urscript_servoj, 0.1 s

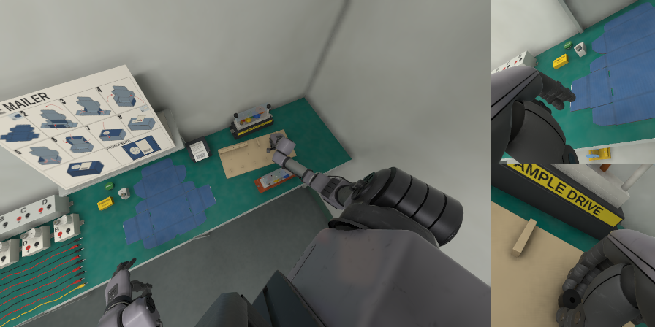R joints -8 21 71 -9 -37 54, 388 -503 821, 0 0 -100, 77 -64 0, 18, tips 15 31 124, 22 63 125, 5 64 125, -11 40 63, -27 37 57. L joints -20 24 124 14 -65 14, 381 348 1005, 0 0 -100, -100 0 0, 96, tips 15 12 123, 26 -105 124, 5 -106 125, -16 -106 122, -40 -102 103. Torso joints 642. Base. Camera 197 -42 1729, 24 -27 -93, -74 -67 0
servoj([-0.1365, 0.3694, 1.2450, -0.1623, -0.6439, 0.9486]) # right
rq_move(208) # right
set_thumb([0.015, 0.031, 0.124]) # right
set_index([0.022, 0.063, 0.125]) # right
set_middle([0.005, 0.064, 0.125]) # right
set_ring([-0.011, 0.040, 0.063]) # right
set_little([-0.027, 0.037, 0.057]) # right
servoj([-0.3466, 0.4123, 2.1623, 0.2434, -1.1417, 0.2481]) # left
rq_move(0) # left
set_thumb([0.015, 0.012, 0.123]) # left
set_index([0.026, -0.105, 0.124]) # left
set_middle([0.005, -0.106, 0.125]) # left
set_ring([-0.016, -0.106, 0.122]) # left
set_little([-0.040, -0.102, 0.103]) # left
set_torso([0.642])
set_base([0.000, 0.000, 0.0000])

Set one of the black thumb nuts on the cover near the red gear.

servoj([-0.1517, 0.3806, 1.2898, -0.1467, -0.6745, 0.9442]) # right
rq_move(249) # right
set_thumb([0.017, 0.046, 0.119]) # right
set_index([0.021, 0.055, 0.123]) # right
set_middle([0.005, 0.057, 0.122]) # right
set_ring([-0.011, 0.040, 0.060]) # right
set_little([-0.027, 0.037, 0.055]) # right
servoj([-0.3465, 0.4110, 2.1624, 0.2428, -1.1419, 0.2475]) # left
